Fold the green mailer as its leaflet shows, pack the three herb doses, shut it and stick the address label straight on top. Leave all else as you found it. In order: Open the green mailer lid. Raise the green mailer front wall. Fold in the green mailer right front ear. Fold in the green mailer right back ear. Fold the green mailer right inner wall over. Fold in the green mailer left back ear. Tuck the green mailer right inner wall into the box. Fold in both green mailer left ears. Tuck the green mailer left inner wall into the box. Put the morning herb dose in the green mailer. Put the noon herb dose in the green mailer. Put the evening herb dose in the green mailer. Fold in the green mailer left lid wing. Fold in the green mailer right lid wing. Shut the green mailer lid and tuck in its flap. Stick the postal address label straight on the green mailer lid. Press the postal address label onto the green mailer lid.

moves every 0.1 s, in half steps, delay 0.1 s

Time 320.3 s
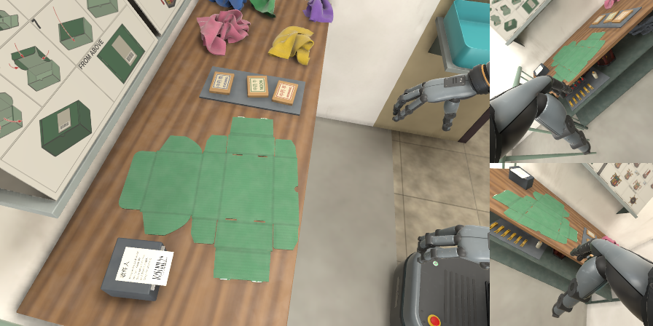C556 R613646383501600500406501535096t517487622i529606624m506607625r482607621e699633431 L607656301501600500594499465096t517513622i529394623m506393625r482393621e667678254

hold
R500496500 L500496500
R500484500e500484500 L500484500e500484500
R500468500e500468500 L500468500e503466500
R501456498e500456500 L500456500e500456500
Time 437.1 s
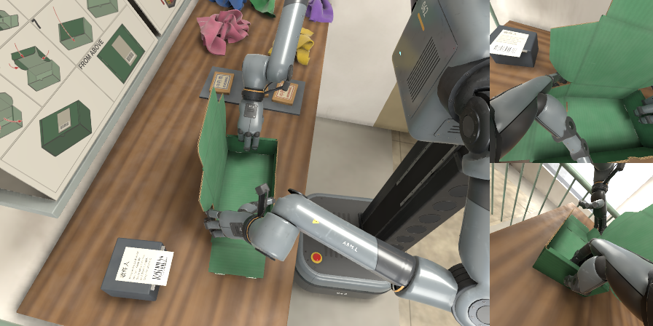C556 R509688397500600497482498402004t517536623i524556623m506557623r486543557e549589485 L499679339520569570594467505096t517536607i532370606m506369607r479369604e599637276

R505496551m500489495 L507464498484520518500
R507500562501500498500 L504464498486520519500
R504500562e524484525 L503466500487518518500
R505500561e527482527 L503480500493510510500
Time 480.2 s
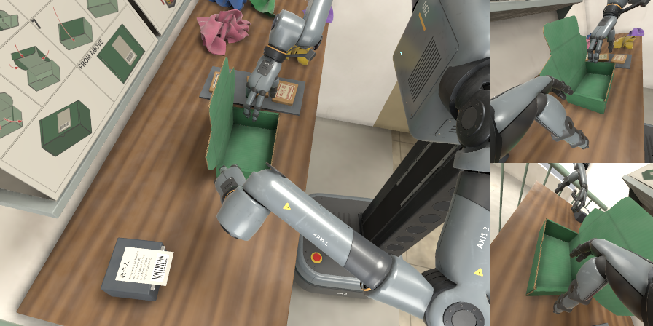C556 R516669420499600502437500422096t517489622i529603624m506605624r487540567e576584505 L502665343530591529561505421096t516509623i529398624m506396625r487460567e580630273

R521500545502534501500 L491494479509466491500i500497499
R521498545502536501500 L494492478510466493500
R521498545502536501500 L495492479511466491500
R520500544502534501500 L495496486508476493500
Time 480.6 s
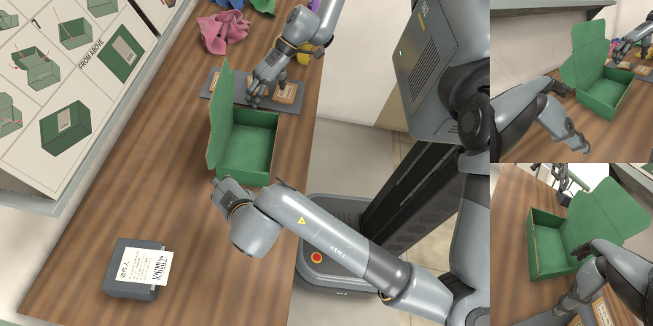C556 R520669430498600503418500443096t517487622i529606623m506607624r487540567e588584509 L500664338526586543580506440096t516512622i529396624m506393625r487460567e588631272

R520500544502534501500 L498498493
R516500539500530500500 L498500499500498500500
R512500528500522500500
R510502520503516500500e502476501
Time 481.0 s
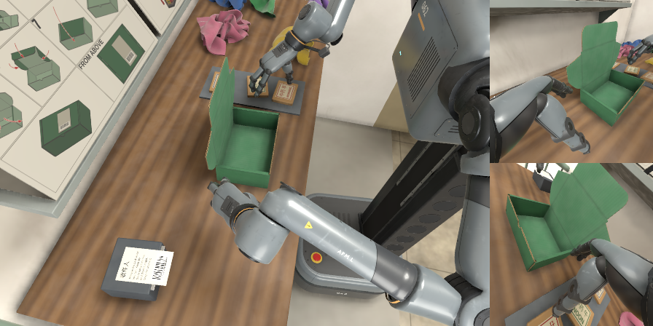C556 R524668439498600504406500465096t517487622i529606623m506607624r487540567e598581511 L499663337525585547584505447096t516512622i529396624m506393625r487460567e591631272

R510502517503516500500e487460498
R507498518500514500500e486458492
R503498512500508500500e494472495
hold
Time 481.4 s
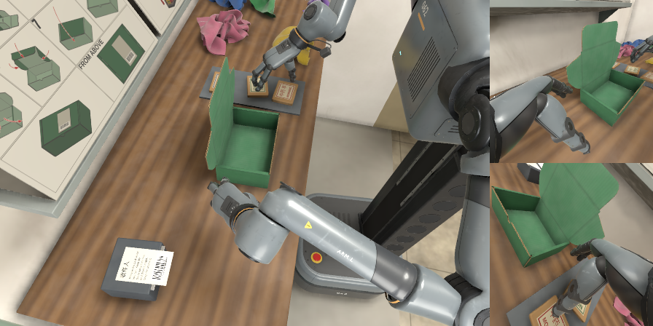C556 R526668443498600505403499475096t517487622i529606623m506607624r487540567e596574510 L499663337525585547584505447096t516512622i529396624m506393625r487460567e591632272

hold
hold
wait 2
L503500500
L504498501
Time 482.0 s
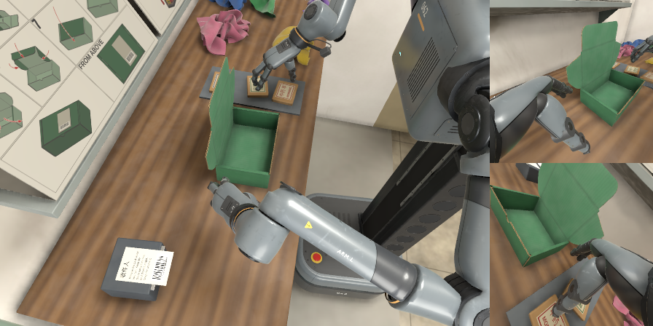C556 R526668443498600505403500475096t517487622i529606623m506607624r487540567e596574510 L499663337525585547584505446096t516512622i529396624m506393625r487460567e591632272

L503498500
hold
hold
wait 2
Lt501501500i500497499
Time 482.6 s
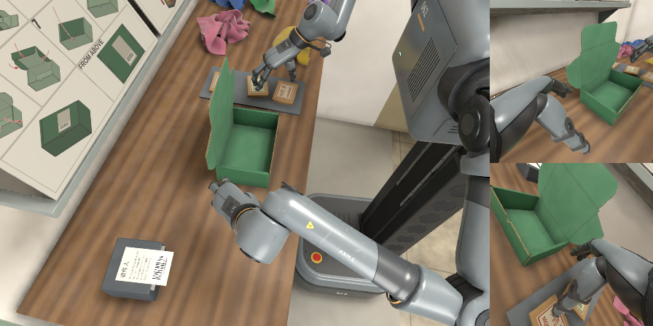C556 R526668443498600505403500475096t517487622i529606623m506607624r487540567e596574510 L500663337525585547584505446096t516512622i529396624m506393625r487460567e592631272

Lt500507498i501490496m500496498r500500506
Lt500515493i502485492m500489494r500490529
Lt500519489i502481487m500481487r497452546
Lt500516488i502484488m500482486r494425533
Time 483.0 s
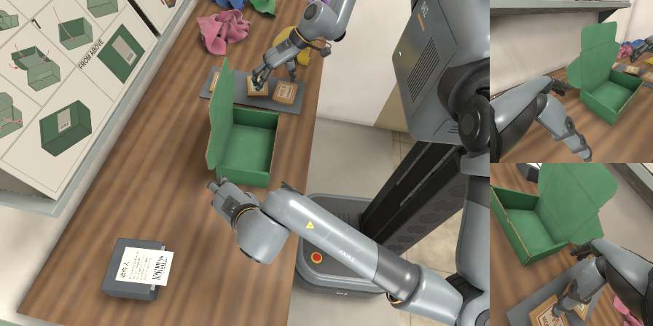C556 R526668443498600505403500475096t517487622i529606623m506607624r487540567e596574510 L500663337525585547584505446096t517527615i531381617m506381618r486447600e592631272

Li501490490m500488490r494429507
Lt500505495i501495494m500494495
Lr499485494
Lr499490495
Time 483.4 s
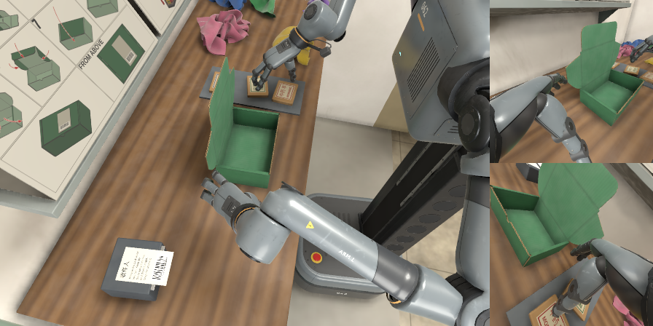C556 R526668443498600505403500475096t517487622i529606623m506607624r487540567e596574510 L500663337525585547584505446096t516536607i532371607m506369608r480376608e592631272

hold
hold
Rt500498500i500503499m500501500
Rt500492496i501510495m500506497r500500509
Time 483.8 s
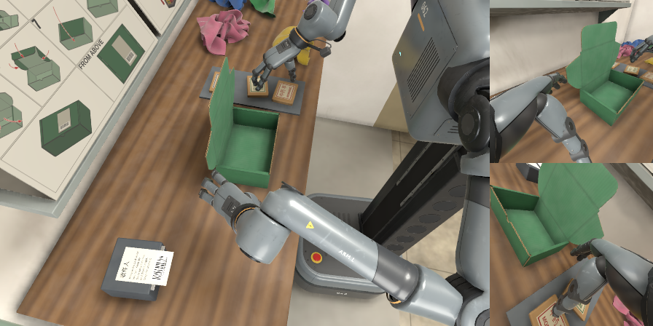C556 R526668443498600505403500475096t517486622i529607623m506607624r487540567e596574510 L500663337525585547584505446096t517536607i532370606m506369608r480370604e592631272

Rt500484491i502515491m500511493r499515534
Rt500482488i502521485m500519487r496557546
Rt500485490i502517486m500518487r493584525
Rt500491492m500512490r494567503
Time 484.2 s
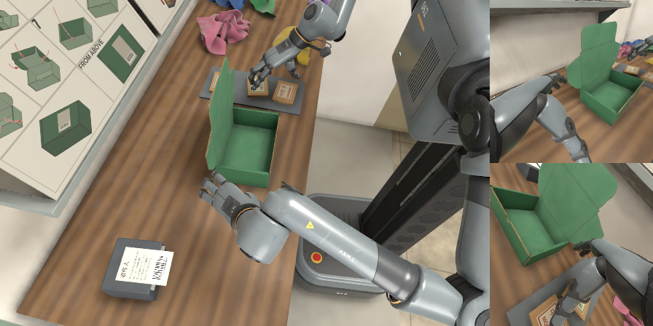C556 R526668443498600505403500475096t517469611i531624613m506623614r485575614e596574510 L500663337525585547584505446096t517536607i532370606m506369608r480370604e592631272

Rt500496496
Rr499513493
Rm500501500
Le498484489
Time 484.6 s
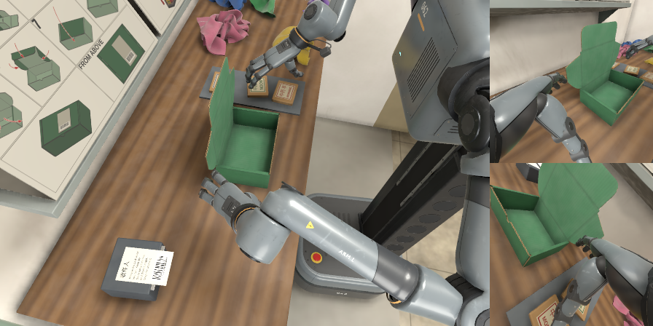C556 R526668443498600505403500475096t517464606i532630606m506631607r480628606e596574510 L500663337525585547584505446096t517536607i532370606m506369608r480370604e592631272

Rr500502499 Le493460473
Le489446465
L500502500e487440463
Le484438468
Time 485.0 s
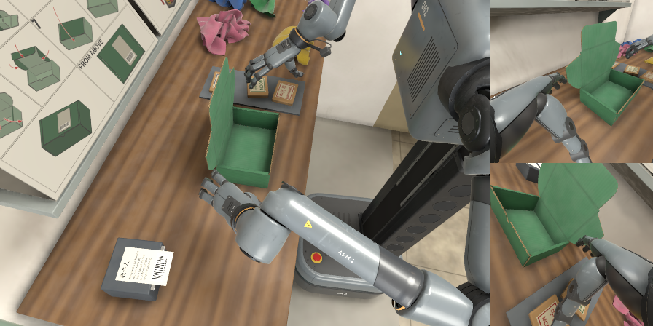C556 R526668443498600505403500475096t517464606i532630606m506631607r479631604e595573510 L500663337525585547584505446096t517536607i532370606m506369608r480370604e590624267

L501500498e483438473
Le487452481
hold
hold
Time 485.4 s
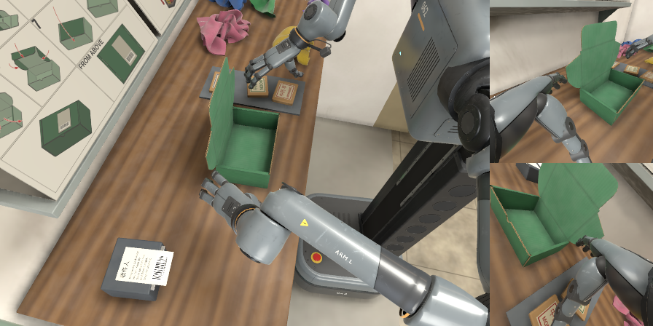C556 R526668443498600505403500475096t517464606i532630606m506631607r479631604e596574510 L500663337524585547584505446096t517536607i532370606m506369608r480370604e587612261

hold
Re494494498
Re490486497
Re488484496
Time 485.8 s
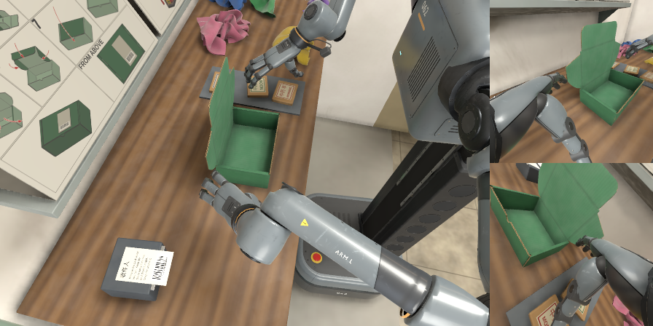C556 R526668443498600505403500474096t517464606i532630606m506631607r479631604e595573510 L500663337524585547584505446096t517536607i532370606m506369608r480370604e587611261

Re486482495
hold
Re488482496
hold
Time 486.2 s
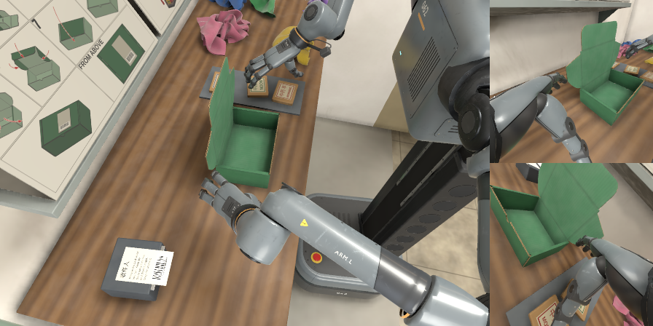C556 R526668443498600505403500475096t517464606i532630606m506631607r479631604e593570509 L500663337524585547584505446096t517536607i532370606m506369608r480370604e587611261

R500500500
hold
hold
R509506509500484500500t500502501i500497502m500498501r500497502 L504510501497496500500t500499500i500502502m500502502r500502502
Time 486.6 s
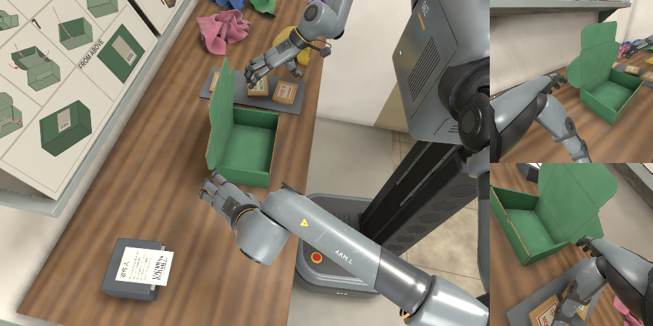C556 R526668443498600505403500475096t517464606i532630606m506631607r479631604e591568508 L500663337524585547584505446096t517536607i532370606m506369608r480370604e587611261

R516514519500468500500t500506506i499492507m500492507r501492507e544508507 L508518503493492500500t500495504i499507506m500508506r501507506
R520516524500464503500t500510509i499488509m500488510r501488509 L508512503t500490509i499512510m500513510r501512510
R521516525500464503500t500506506i500499501m500500499r501495504 Lt500488508i499513509m500512509r501512509
R518514523502464501500t500511507i500494503m500497501r500495503 Lt500488507i499513509m500512508r501512508
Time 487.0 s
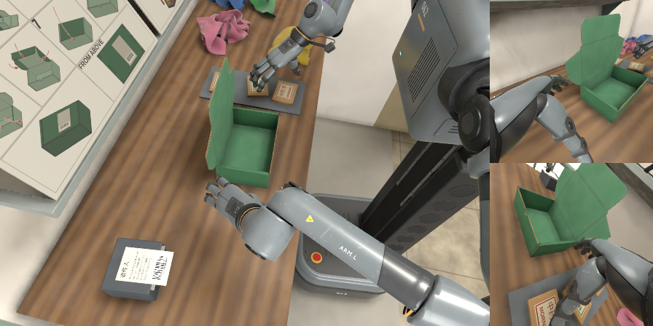C556 R530672448496600505413499450096t517472615i531621614m506623614r481621612e600569509 L501665337523586545586504449096t517527614i530381616m506381617r481381614e587610260

R518516523502464501500t500502501i500497503m500496503 Lt500491504i499512507m500512507r501512507
R518516523500464503500t500501500m500496504r500498502 Lt500494503i499512506m500512505r501512505
R518516523502464501500t500499499i500501500m500499501 Lt500497501i499513504m500512503r501512503
R520516524502464501500t500511504i500496501m500499499 Lt500495503i499510502m500511501r501510501
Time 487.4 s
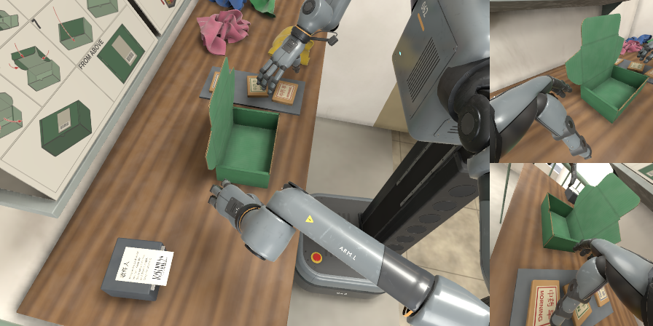C556 R533675452493600505428498430096t517475616i530619616m506620616r481619614e604568510 L501665337523586545586504449096t517518619i529395623m506394624r482394620e587610260

R518516523500464500500t500497499i500499500m500498501 Lt500494503i499508501m500512500r501511500
R519518521500464500500t500498499i500498501m500500501e503510502 Lt500490504i499509500m500512500r501512500
R517516520502464501500t500504502i500494503m500497502e499510502 Lt500489502i499512500m500512500r501512500
R521518525502464501500t500515506i499490504m500495502 Lt500491501i499511500m500512500r501512500
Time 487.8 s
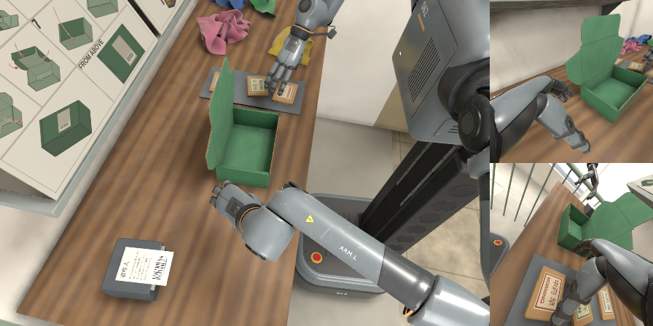C556 R538679457491600503454498411096t517478618i530615618m506619617r481619614e604569510 L501665337523586545586504449080t517507623i527411625m506412625r484411621e588610260

R516514522500466503500i500492503 Lt500490500i499511500m500506500r501506500
R511510513500480500500t500493496i501506497m500502499 Lt500488500i500505500m500505500r500505500
Rt500487494m500503499r500499500 Lt500488500i500504500m500503500r500504500
Ri501508497 Lt500488500m500503500
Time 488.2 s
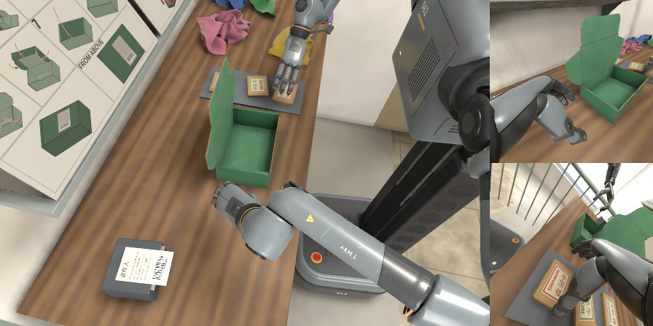C556 R540681460489599501469498405096t517480618i530615617m506618617r481619614e604569510 L501665337523586545586504449057t517493624i527420625m506420625r484420621e588610260

R500500500500500500500m500501500 Lt500494500i500505499m500503499
Rm500501500r500501500 Lt500499500i500501500m500501500
Lt500499500i500501500
R500506500 Lt500489499i500505500m500503500
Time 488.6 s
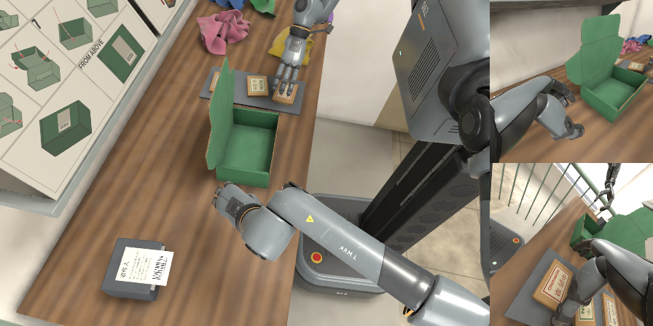C556 R540681460489599501469498405096t516476616i530618616m506619617r481619614e604569510 L501665337523586545586504449049t517488624i526423625m506422625r485421621e587610260

R500534497 Lt500498500i500501500m500501500
R500562497500498500500 Li500497500m500499500
R500566500
R500554500 Lt500501500
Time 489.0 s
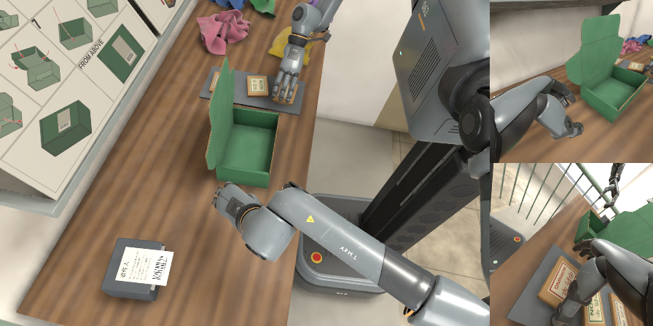C556 R540692460490599501470498404096t516475616i530618616m506619617r481619614e598576510 L501665337523586545586504449046t517485624i526422625m506422624r485421621e588610260

R501536498
R500520500
R501508498
R500502500
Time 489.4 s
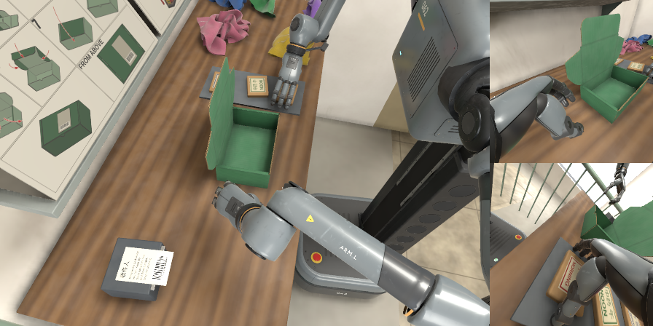C556 R540697460490599501470498404096t516475616i530618616m506619617r481619614e596580511 L501665337523586545586504449047t517485624i526421625m506422624r485421621e588610260

Rt501500500
hold
Rt501503501i500496502m500497502r500496502
R500498500t501509504i499491506m500492505r501491506
R500494500t501512506i499488507m500488507r501488507
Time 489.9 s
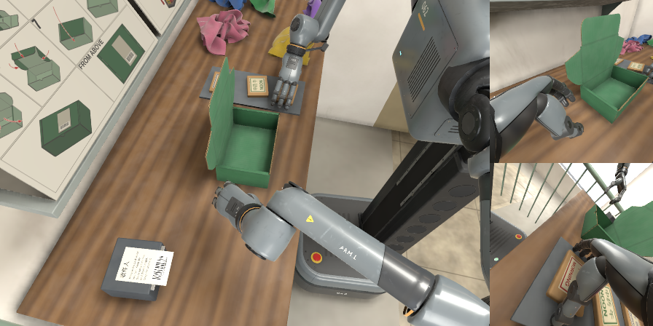C556 R540697460489599502470499404096t516476616i530616617m506618618r481617615e596580511 L501665337523586545586504449047t517485624i526421625m506422624r485421621e587610260

R499494502i499486506m500487505r501488504
R500496503t500506503i499491504m500486503
Rt500504502i500499501m500499500
Rt500511503i500497501r500498501
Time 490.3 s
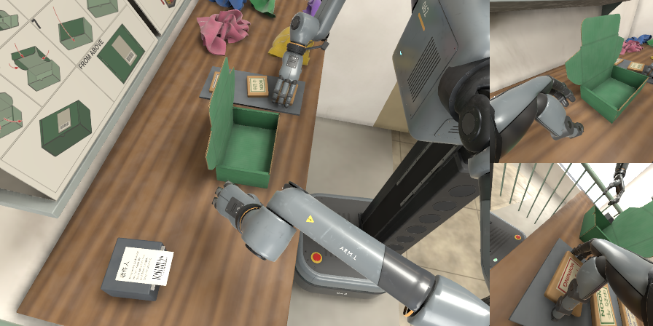C556 R540696460489599501470498405096t517483620i529607623m506605624r482604620e596579511 L501665337523586545586504449047t517485624i526421625m506422624r485421621e587610260

Rt500518505i500492503m500502500r500497501
Rt500520505i499489504m500497501r500496501
Rr500497501
hold
R500498500
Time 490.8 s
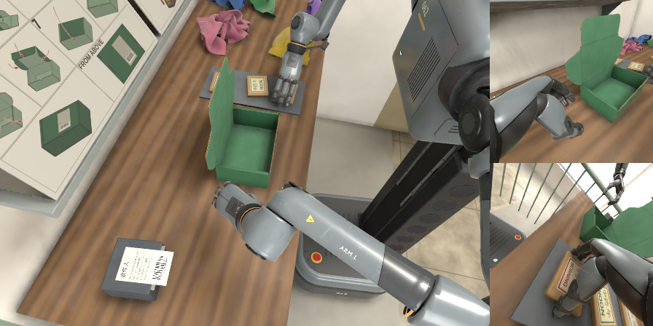C556 R540695460489599501470498405096t516485621i529607623m506606624r482604621e597579511 L501665337523586545586504449047t517485624i526421625m506422624r485421621e587610260

R500482500
R500460497
R491436491
R480424483500498500500
